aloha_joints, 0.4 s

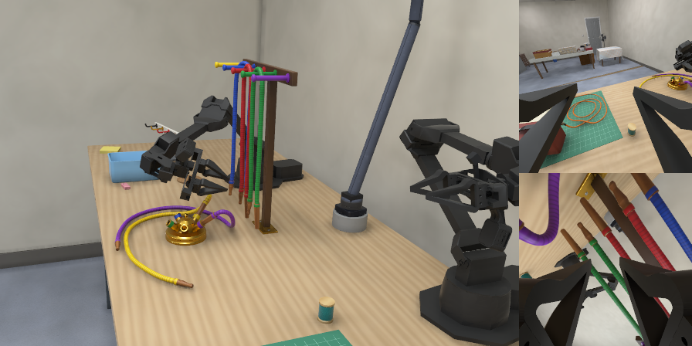R joints 31 50 53 66 116 -79, 363 -91 153, -86 43 -26, -50 -67 55, 33. L joints -80 -55 149 81 103 74, 259 474 298, 90 -41 -13, -43 -89 -16, 66. Camera 893 1010 570, -48 -83 -30, -87 49 4
[-1.395, -0.952, 2.608, 1.412, 1.806, 1.286, 1.00, 0.546, 0.878, 0.922, 1.146, 2.028, -1.376, 0.50]

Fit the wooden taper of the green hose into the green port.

[-1.395, -0.952, 2.608, 1.412, 1.806, 1.286, 1.00, 0.644, 1.010, 0.635, 1.020, 1.994, -1.709, 0.50]
